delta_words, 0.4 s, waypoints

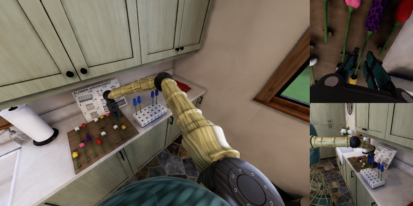R -353 715 656, 8 99 -10, 77 0 64, 22. Base. Camera 772, 0 64 77, 100 0 0

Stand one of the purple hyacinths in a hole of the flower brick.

R down 22 near 1 tipaway 0 B500500500
